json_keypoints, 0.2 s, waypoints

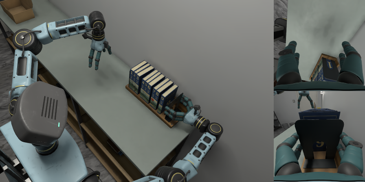R 623 -107 902, 0 99 -11, 100 0 -1, 97, tips 19 -57 131, 19 57 132, -19 57 132, -19 -56 132. L 497 316 981, 0 0 -100, 94 35 0, 112, tips 19 66 131, 19 -66 131, -19 -66 131, -19 66 131. Base. Camera 34 -370 1748, 47 41 -78, 72 -69 7
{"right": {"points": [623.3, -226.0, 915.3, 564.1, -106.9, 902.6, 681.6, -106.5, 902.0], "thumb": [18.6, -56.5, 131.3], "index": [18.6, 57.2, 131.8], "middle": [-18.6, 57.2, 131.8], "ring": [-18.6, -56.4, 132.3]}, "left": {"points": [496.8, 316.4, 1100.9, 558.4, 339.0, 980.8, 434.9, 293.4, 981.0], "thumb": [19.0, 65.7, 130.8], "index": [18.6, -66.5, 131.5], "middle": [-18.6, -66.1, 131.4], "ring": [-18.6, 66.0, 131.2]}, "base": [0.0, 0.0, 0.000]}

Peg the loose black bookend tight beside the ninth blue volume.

{"right": {"points": [623.1, -226.2, 919.2, 571.4, -107.1, 906.9, 673.9, -106.8, 906.0], "thumb": [18.6, -21.2, 132.1], "index": [18.6, 2.3, 126.3], "middle": [-18.6, 1.3, 126.3], "ring": [-18.6, -2.2, 126.9]}, "left": {"points": [496.7, 316.4, 1100.7, 558.3, 338.9, 980.6, 434.8, 293.3, 980.8], "thumb": [19.0, 65.8, 130.8], "index": [18.6, -66.4, 131.5], "middle": [-18.6, -66.0, 131.4], "ring": [-18.6, 65.3, 130.8]}, "base": [-0.1, 0.1, 0.000]}
